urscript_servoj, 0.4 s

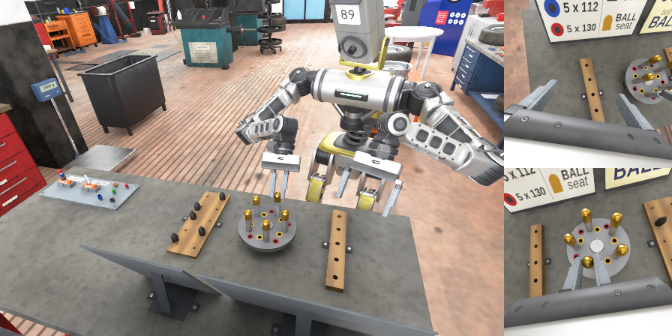R joints 57 24 -51 106 -142 91 40, 533 -62 135, 58 19 -79, 32 -95 0, 21. L joints 67 43 -53 116 -127 95 51, 507 171 185, 57 -6 -82, -11 -99 0, 110. Torso joints 419. Base. Camera 1109 260 680, -67 -48 -56, -55 83 -5
servoj([0.9911, 0.4165, -0.8963, 1.8584, -2.4829, 1.5840, 0.6924]) # right
rq_move(207) # right
servoj([1.1656, 0.7518, -0.9206, 2.0253, -2.2092, 1.6658, 0.8961]) # left
rq_move(0) # left
set_torso([0.419])
set_base([0.000, 0.000, 0.0000])

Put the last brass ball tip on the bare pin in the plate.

servoj([0.9637, 0.4227, -0.9114, 1.8549, -2.5058, 1.5511, 0.6945]) # right
rq_move(255) # right
